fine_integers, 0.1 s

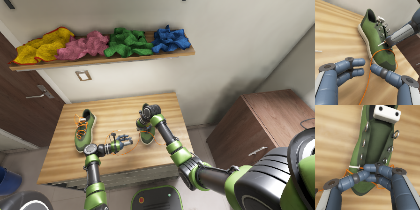R 529 4 967, 19 -11 -98, 22 -96 15, 0, tips 0 -4 128, 12 1 130, -12 0 130. L 481 120 953, 58 -64 -50, -49 -77 41, 10, tips 0 14 130, 12 -13 131, -12 -13 131. Base. Camera 106 -10 1785, 59 -9 -80, -15 -99 0
52871,420,96684,29784,3594,2728,0,0,-378,12790,1151,87,13044,-1151,15,13023,48061,11992,95321,22595,-3808,10383,1034,0,1432,12992,1151,-1301,13088,-1152,-1323,13054,0,0,0

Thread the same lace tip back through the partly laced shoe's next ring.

52845,289,96915,29783,3594,2725,0,0,-1078,12890,1151,987,13044,-1151,915,13023,48062,11980,95323,22596,-3808,10382,1021,0,1439,12986,1152,-1313,13081,-1151,-1362,13127,-18,-1,0
